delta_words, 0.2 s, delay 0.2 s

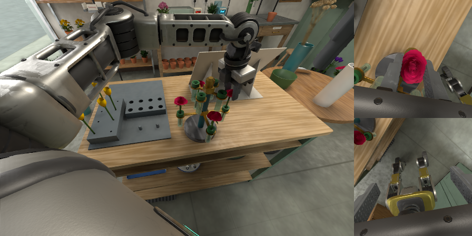R 227 62 122, 0 100 0, 87 0 -50, 110. L 201 288 381, 22 97 10, 37 1 -93, 31. Base. Head 30 48. Camera 484, 0 74 67, 100 0 0

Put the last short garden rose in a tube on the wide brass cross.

R right 0 L down 9 tipaway 0 close 1 B500500500
